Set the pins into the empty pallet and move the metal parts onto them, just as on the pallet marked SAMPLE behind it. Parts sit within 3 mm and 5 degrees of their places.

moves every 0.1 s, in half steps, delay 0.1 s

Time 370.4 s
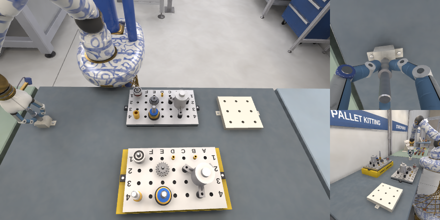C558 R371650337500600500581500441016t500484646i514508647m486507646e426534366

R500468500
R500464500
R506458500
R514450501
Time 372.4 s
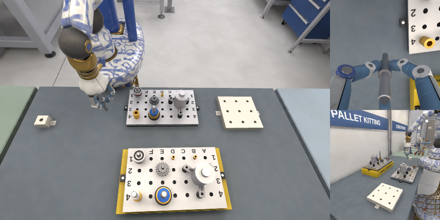C558 R447629344499600500580501439016t500484646i514508646m486507646e457518409

R599506507e543518518
R593512507e543522512
R570518504e536520504
R540524502
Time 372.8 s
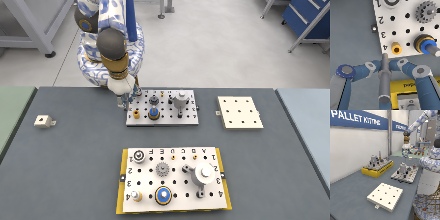C558 R469630346499600500580501439016t500484646i514508646m486507646e466522413

R516520499
hold
hold
R498498500
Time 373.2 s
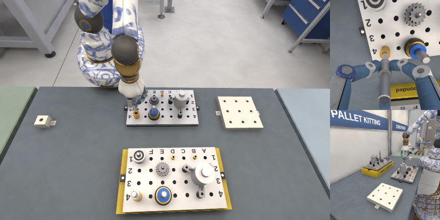C558 R475634346500600500580501440016t500484646i514508646m486507646e470525412

hold
hold
R498506496
R498510494
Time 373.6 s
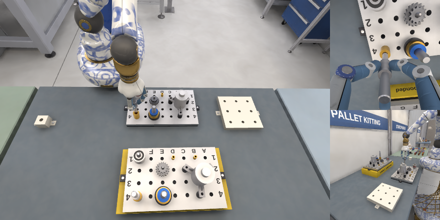C558 R475634346500600500580500440016t500484646i514508646m486507646e470525412

R500510496
R500508498
R500508500500502500500
R500508500
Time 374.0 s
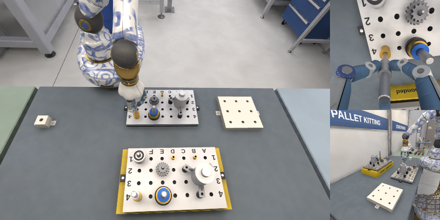C558 R475637345500600500580500440016t500484646i514508646m486507646e471526411

R500516500
R498522500
R498524500
R500520502
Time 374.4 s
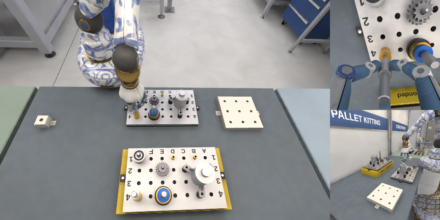C558 R475641345500600500579500439016t500484646i514508646m486507646e473527409

R500514500
R500506500
R500502500
hold
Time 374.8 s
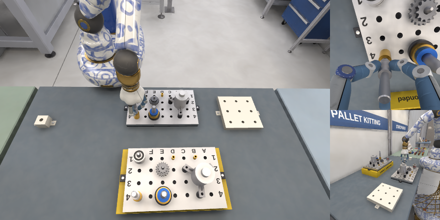C558 R475644345500600500579500439016t500484646i514508646m486507646e474529407

hold
Rt500508496i489494494m511494494
Rt500501500i499500500m501500500
Rt500499500i501500500m499500500
Rt500498500i501501500m499501500
Rt500498499i501501499m499501499
Rt500498500i502501500m498501500
Rt500494500i506503500m494504500
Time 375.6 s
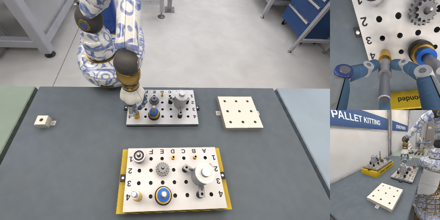C558 R475644345500600500579500439021t500481646i516509646m484509646e474529407

hold
hold
hold
hold
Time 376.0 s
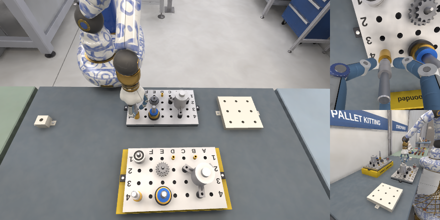C558 R475644345500600500579500439034t500475646i522512647m478512646e474529407

hold
R500486500t500494500i505503500m495503500
R500468500t500488500i510506500m490506500
R500446500t500484500i514508500m486508500e481480525
R500430500t500482500i516509500m484509500e474476531
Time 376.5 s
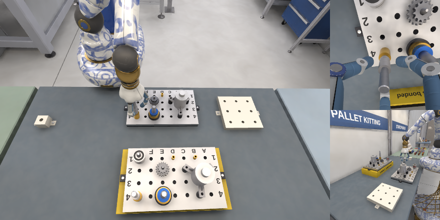C558 R475639345500600500579500439049t500467646i528516647m472516646e473527409

R506422508500498500500t500482500i516510500m484509500e466472538
R517422517t500482500i516510500m484510500e462472542
R530424534502494500500t500482500i516510500m484510500e458474546
R541428548502492500500t500483500i516509500m484510500
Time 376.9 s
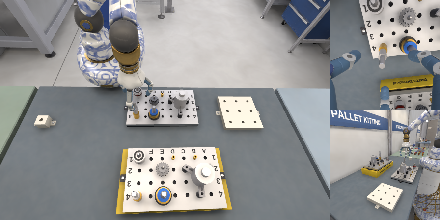C558 R477623348501600500580499440093t500445646i547527647m453527647e465521417

R549434555500490502500t500483500i516509499m484509499
R551438559500488502500t500482500i516509500m484509500
R555442561500488500500t500490501i512507500m488506500e462486536
R553446561502490500500t500495501e472490534
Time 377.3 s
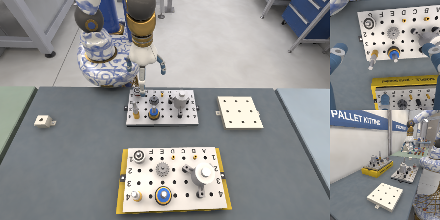C558 R488608360500600499585500447140t500422647i567539647m433539647e454516427

R551456559502492500500t500497500i502501500
R545470552500492502500t500498499
R532490534
R517506519502498500500
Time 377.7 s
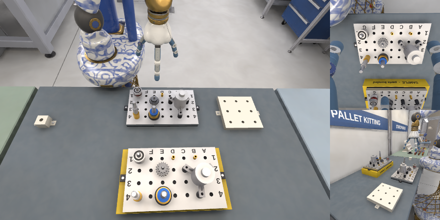C558 R498600372499600499588500452142t500418647i571541647m429541647e450515434

R506508508
hold
hold
hold
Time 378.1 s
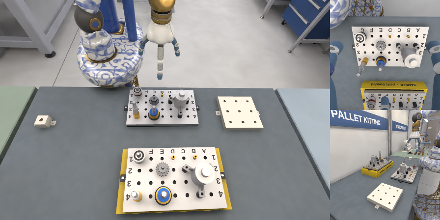C558 R499601374500600500588500452142t500418646i571541647m429541647e451515434

hold
hold
hold
R500500500
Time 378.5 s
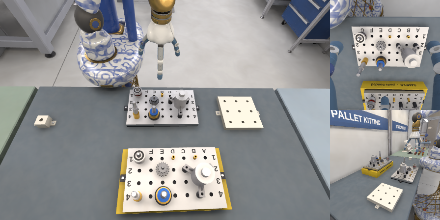C558 R499601374500600500588500452142t500418646i571541647m429541647e451515434

hold
hold
hold
hold
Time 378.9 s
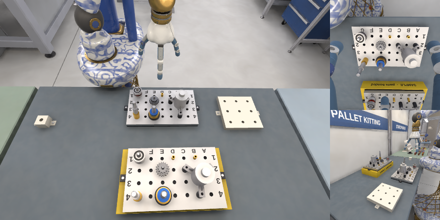C558 R499601374500600500588500452142t500418646i571541647m429541647e451515434

done
